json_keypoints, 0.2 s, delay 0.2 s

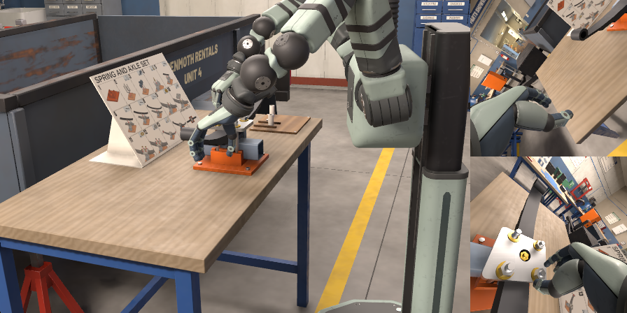R 476 -139 950, 2 2 -100, 77 64 2, 16, tips 12 19 104, 13 59 106, 6 36 60, -8 34 54. L 433 379 998, 0 0 -100, -97 25 0, 40, tips 37 -22 103, 17 -75 105, 6 -75 107, -11 -74 102. Base. Camera 278 1467 1388, 10 -94 -34, -99 -10 -3
{"right": {"points": [474.2, -141.5, 1069.5, 462.2, -150.5, 949.1, 489.8, -127.5, 950.0], "thumb": [12.0, 19.2, 104.4], "index": [12.8, 59.5, 105.6], "middle": [5.6, 36.0, 60.4], "ring": [-8.3, 34.1, 53.6]}, "left": {"points": [432.7, 380.0, 1118.3, 403.7, 387.0, 998.3, 461.9, 371.9, 998.4], "thumb": [36.6, -22.0, 103.0], "index": [16.6, -74.8, 105.2], "middle": [5.7, -74.5, 106.8], "ring": [-11.3, -74.1, 102.5]}, "base": [0.0, 0.0, 0.000]}

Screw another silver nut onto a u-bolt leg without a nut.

{"right": {"points": [477.7, -143.3, 1068.7, 477.7, -157.5, 948.2, 475.2, -121.5, 949.3], "thumb": [12.1, 18.3, 104.4], "index": [12.7, 59.8, 105.6], "middle": [5.6, 36.0, 62.4], "ring": [-8.3, 33.5, 55.0]}, "left": {"points": [432.7, 380.0, 1118.3, 403.8, 387.1, 998.3, 461.8, 372.1, 998.4], "thumb": [36.7, -21.9, 102.9], "index": [16.2, -74.0, 105.1], "middle": [6.0, -73.6, 106.6], "ring": [-11.2, -74.7, 102.5]}, "base": [-0.1, -0.1, 0.000]}
